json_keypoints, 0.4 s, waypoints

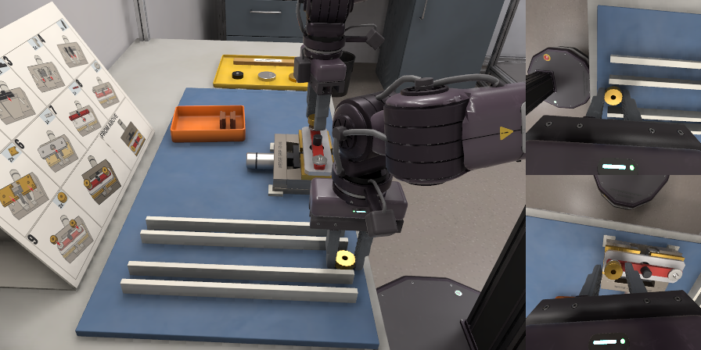R 421 -43 92, 0 0 -100, -25 97 0, 38. L 390 245 28, 0 0 -100, 100 0 0, 27. Base. Camera 490 641 450, 3 -81 -59, -100 -5 2
{"right": {"points": [420.9, -42.5, 212.1, 428.0, -71.1, 92.2, 413.4, -15.0, 92.0]}, "left": {"points": [389.9, 244.8, 147.6, 413.4, 244.8, 27.7, 366.5, 244.8, 27.6]}, "base": [0.0, 0.0, 0.000]}

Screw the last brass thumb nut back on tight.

{"right": {"points": [420.3, -42.4, 212.3, 424.0, -52.3, 92.4, 416.0, -33.9, 92.3]}, "left": {"points": [390.1, 244.8, 147.7, 400.4, 244.8, 27.7, 380.2, 244.8, 27.7]}, "base": [-0.1, 0.0, 0.000]}
